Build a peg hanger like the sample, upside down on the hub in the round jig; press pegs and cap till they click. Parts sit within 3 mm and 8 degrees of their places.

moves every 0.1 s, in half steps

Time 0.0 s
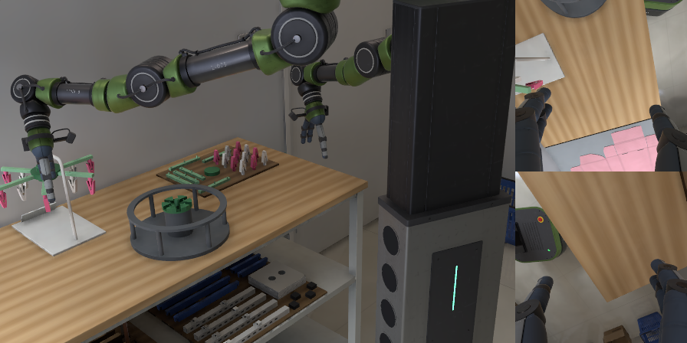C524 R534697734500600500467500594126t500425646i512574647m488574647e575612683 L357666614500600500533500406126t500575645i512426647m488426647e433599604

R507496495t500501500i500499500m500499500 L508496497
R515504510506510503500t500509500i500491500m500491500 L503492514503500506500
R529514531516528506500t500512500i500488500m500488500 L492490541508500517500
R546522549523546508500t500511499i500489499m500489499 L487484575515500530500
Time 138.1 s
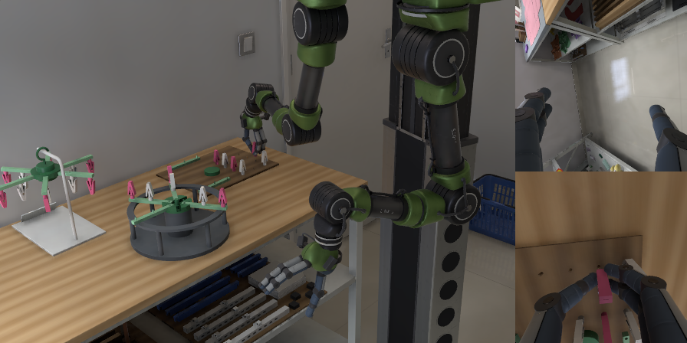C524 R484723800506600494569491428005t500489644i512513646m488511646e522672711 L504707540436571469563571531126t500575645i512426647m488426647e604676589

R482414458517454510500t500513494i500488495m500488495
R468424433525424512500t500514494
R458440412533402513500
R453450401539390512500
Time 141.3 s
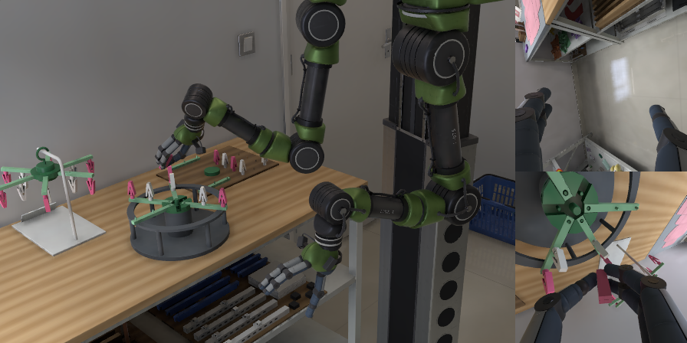C524 R418683681435576494457457421005t500489645i512512646m488511646e522678677 L504708540437571469563571531126t500575645i512426647m488426647e604676589

R457500424540420456500
R459504430535424453500
R462508434531428453500
R464514438527428454500
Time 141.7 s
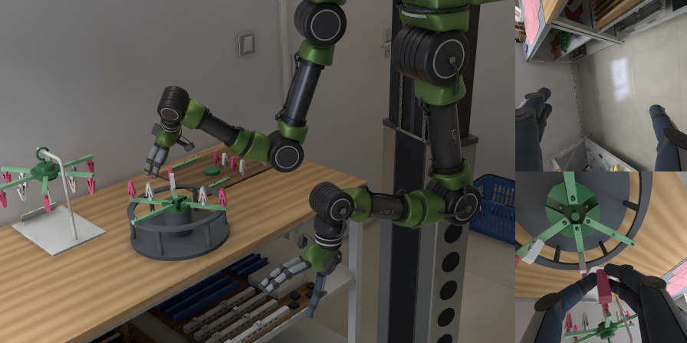C524 R412685670461591489487483402005t500489645i512512646m488511646e507674673 L504708540437571469563571531126t500575645i512426647m488426647e604676589

R466520438522428458500
R464528438520424462500
R459538428518412464500
R454550419515402465500
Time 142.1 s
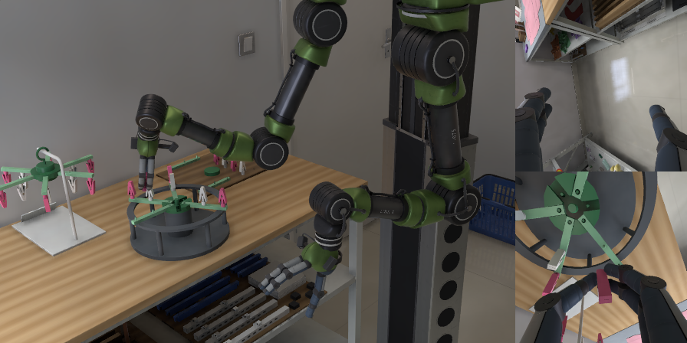C524 R406690659487598489527492404005t500489645i512512646m488511646e496670669 L504708540437571469563571531126t500575645i512426647m488426647e604676589

R452558415511400469500
R455562423509408473500
R471550447506434482500
R485534470
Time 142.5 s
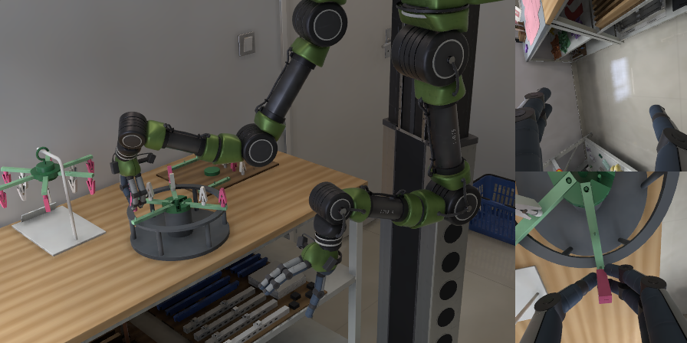C524 R400699648507599492566490425005t500489645i512512646m488511646e488665664 L504708540437571469564571531126t500575645i512426647m488426647e604676589

R497518488
hold
hold
hold
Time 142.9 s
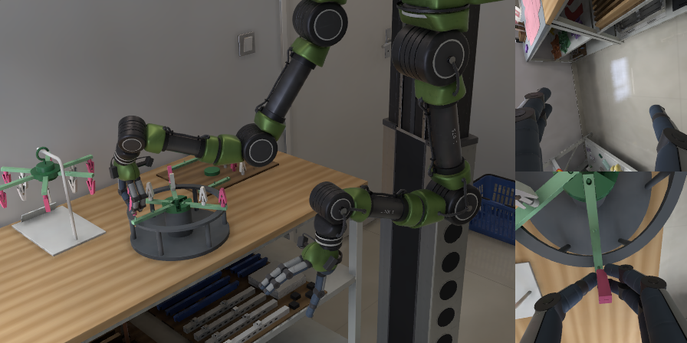C524 R400701647507599493568490428005t500489645i512512646m488511646e488665663 L504707540436571469563571531126t500575645i512426647m488426647e604676589

hold
R502504502500492500500
R502508504502486498500
R504510504
R504510502t500512495i500487494
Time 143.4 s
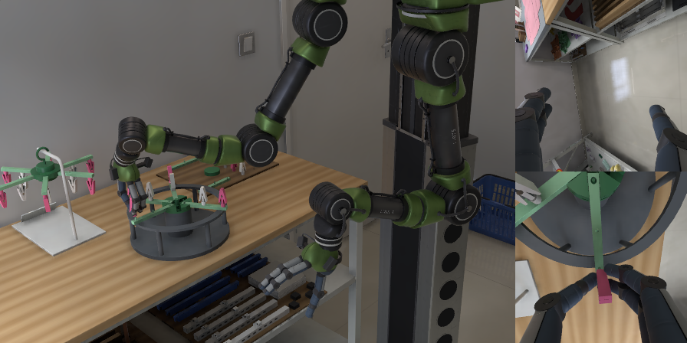C524 R400702647508599494572490431005t500489645i512512646m488511646e488665664 L504708540436571469563571531126t500575645i512426647m488426647e604676589

R502510500
R502510500
hold
hold
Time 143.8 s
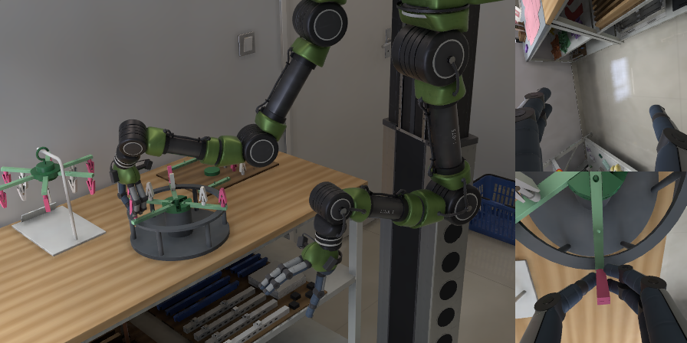C524 R400704647508599494573490432005t500489645i512512646m488511646e489665664 L504708540436571469563571531126t500575645i512426647m488426647e604676589

hold
R502508500
R502512500
R502518500
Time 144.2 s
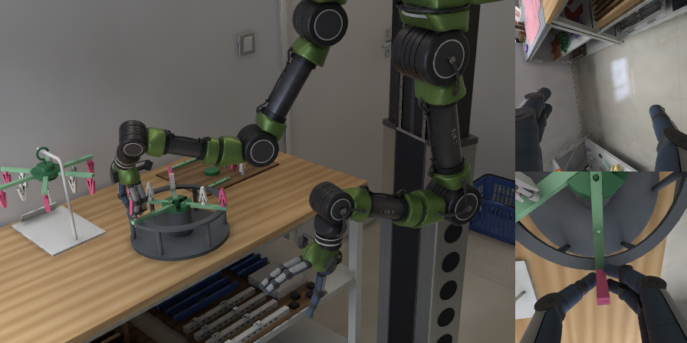C524 R400704647508599494573490432005t500489645i512512645m488511646e489665664 L504708540436571469563571531126t500575645i512426647m488426647e604676589

R502520500
R502524502
Rt500514494m500488495
R502514502m500487495
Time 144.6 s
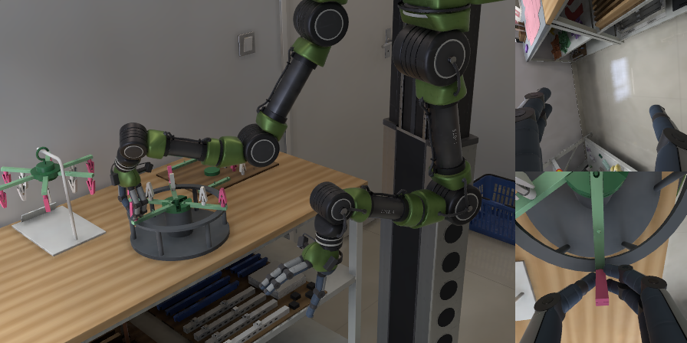C524 R400706647508599494573490432005t500489645i512512645m488511646e489665664 L504708540436571469563571531126t500575645i512426647m488426647e604676589

R504502500t500514494i500487495
R504496500m500486494
R504492500
hold
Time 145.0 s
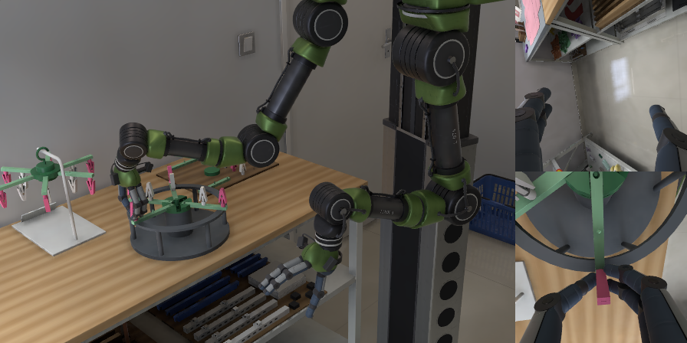C524 R400706647508599494573490432005t500489645i512512645m488511646e489666664 L504708540437571469563571531126t500575645i512426647m488426647e604676589

hold
hold
hold
hold
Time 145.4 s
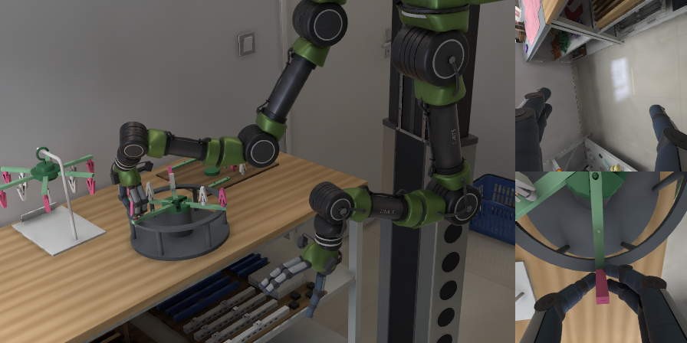C524 R400705647508599494573490432005t500489645i512512645m488511646e489666664 L504707540436571469563571531126t500575645i512426647m488426647e604676589

hold
R500500500t500507498i500494498m500493498
R502502500t500500499i500499500m500499500
R502502500t500499500i500501500m500501500
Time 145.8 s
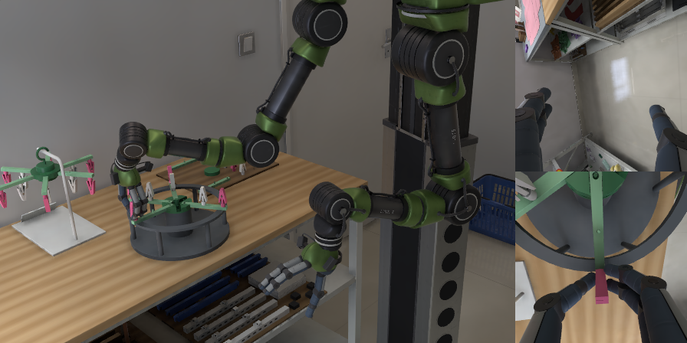C524 R400705647508599494573490432008t500487645i512512646m488511647e489666664 L504708540437571469563571531126t500575645i512426647m488426647e604676589

R502498500t500498500i500503500m500503500
R502478500t500497500i500504500m500504500
R502456500t500495500i500505500m500506500
R502426500t500495500
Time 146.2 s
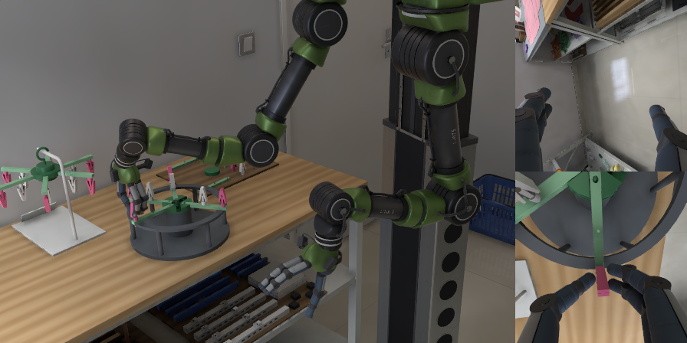C524 R400703647508599494572490432015t500484645i512516646m488515646e489665664 L504708540436571469563571531126t500575645i512426647m488426647e604676589

R503410506
R507412531502500500500
R510426563502500502500
R514448604
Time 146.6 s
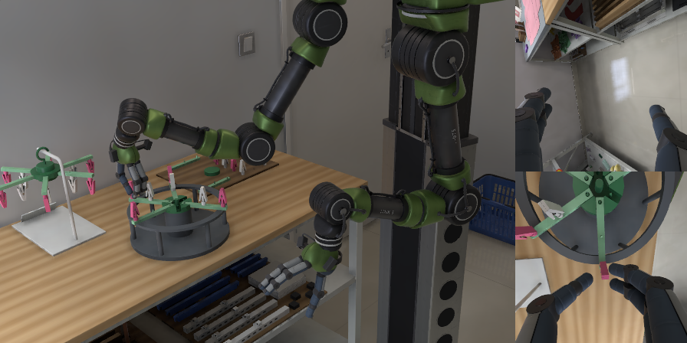C524 R401689653507600495573491432021t500481645i512518646m488518647e486664664 L504708540436571469563571531126t500575645i512426647m488426647e604676589

R515466632502500502500i500500501
R518480650504502502500
R521488659504502502500
R521492661504502504500
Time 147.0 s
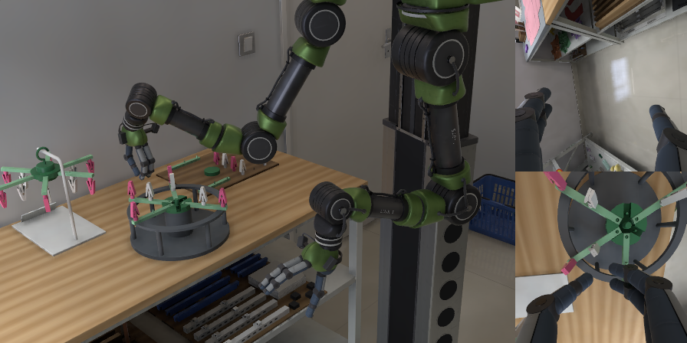C524 R403686673506600495572492431021t500480645i512519647m488518647e489667672 L504707540436571469563571531126t500575645i512426647m488426647e604676589

R521496661504502504500
R521498659504502504500
R521500659504502504500
R523502661
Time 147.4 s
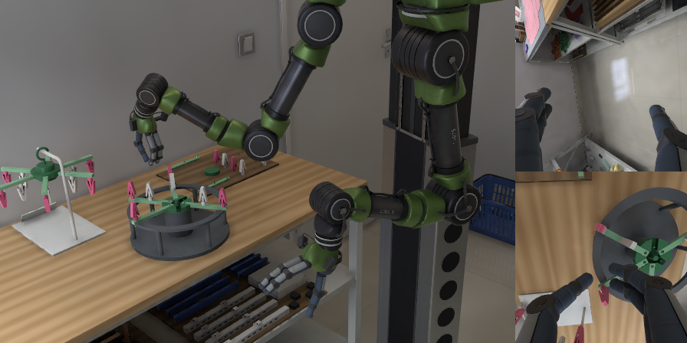C524 R406686701504600497572495430021t500480645i512519647m488518647e492668681 L504708540436571469563571531126t500575645i512426647m488426647e604676589

R521506661504502504500
R521512659504502504500
R521520657504502504500
R521528653504502504500
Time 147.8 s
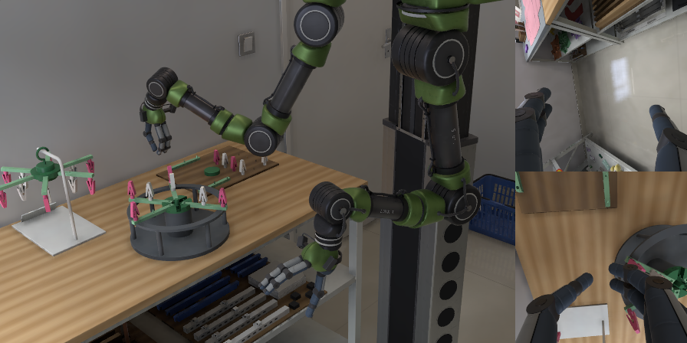C524 R408688726502600498571497430021t500480645i512519647m488518647e494668690 L504707540436571469563571531126t500575645i512426647m488426647e604676589

R520534647504502504500
R518540622
R515540594504502502500
R511530557
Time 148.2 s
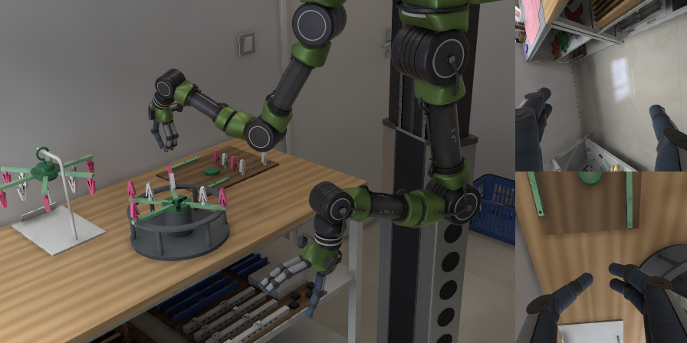C524 R410693744501600499571499429021t500480645i512519647m488518647e495668697 L504707540436571469563571531126t500575645i512426647m488426647e604676589

hold
hold
hold
hold
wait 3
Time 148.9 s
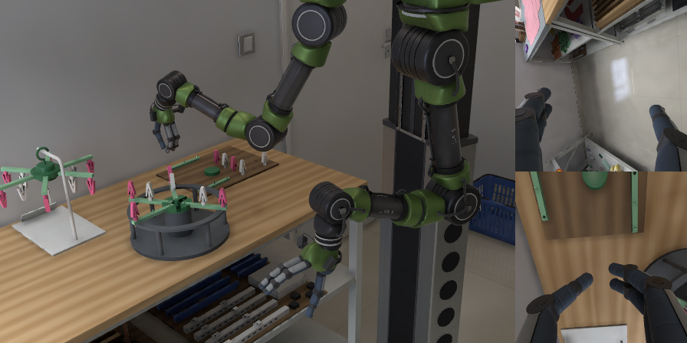C524 R411696747500600500570500429021t500480645i512519647m488518647e496668698 L504707540437571469564571531126t500575645i512426647m488426647e604676589

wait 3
B499500501
B498499502
B497499502
R502496500500502502500 B496499502
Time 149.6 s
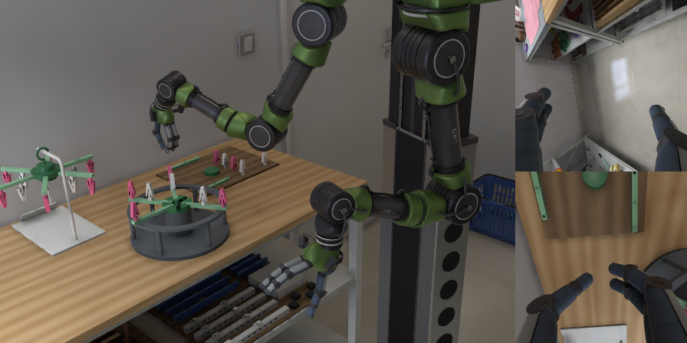C524 R411696747500600500570500429021t500480645i512519647m488518647e496668698 L504708541437571468563571531126t500575645i512426647m488426647e604676589

R502498502 B495499503
R500496502 B495498504
R500498502500502500500 B494498505
R498498502500504500500 B493497506
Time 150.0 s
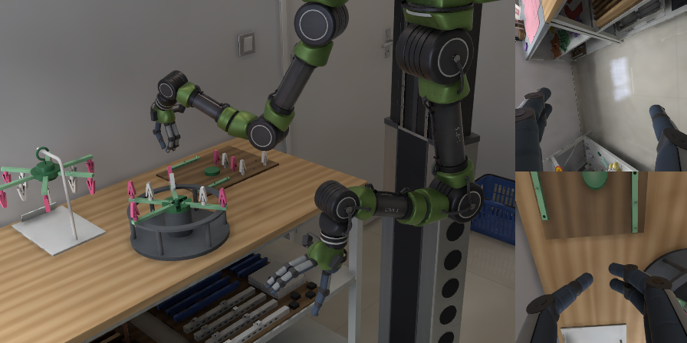C524 R411696747500600500571500429021t500480645i512519647m488518647e497668699 L507707541437571468563571532126t500575645i512426647m488426647e607676591

R498498502 B492497506
R498498502500504500500 B491497506
R498498504500504500500 B490497507
R498496502500504500500 B489497508
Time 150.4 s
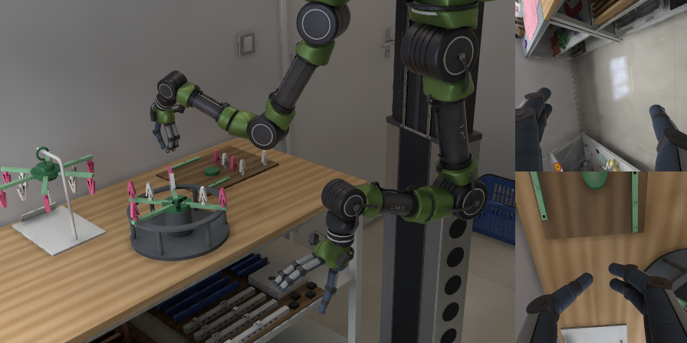C524 R411696747500600500570500429021t500480645i512519647m488518647e498667700 L512708543438571466562571533126t500575645i512426647m488426647e610676594

R498496504500504500500 B488497508
R496496504500504500500 B488496508
R496498504500504500500 B487496509
R496498504500506500500 B487495510
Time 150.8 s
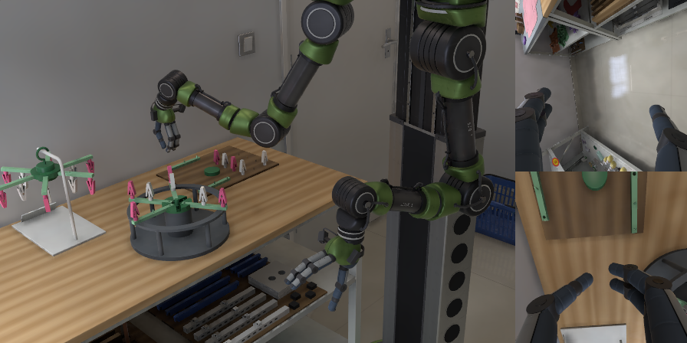C524 R411695747500600500570500429021t500480645i512519647m488518647e499667702 L518707545438571465562571535126t500575645i512426647m488426647e615676599

R496500504500506500500 B486495510
R496498504500506500500 B486495510
R495498506500506500500 B485496511
R496496504500506502500 B485495511
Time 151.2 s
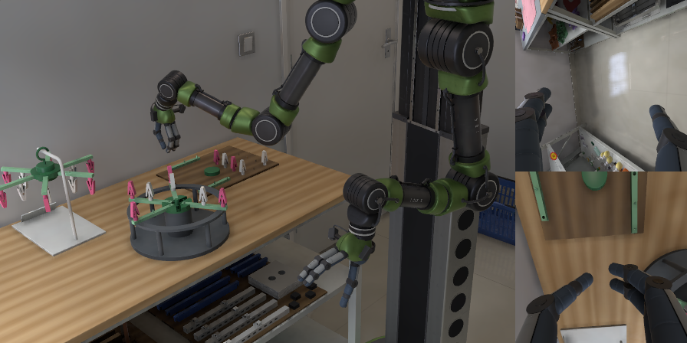C524 R411696748501600500570499429021t500480645i512519647m488518647e500666705 L525707548440571463561571536126t500575645i512426647m488426647e621676605

R496496504500506502500 B484495512
R493498505500506500500 B484495512
R493498507500506500500 B483495512
R493498505500506500500 B483494511
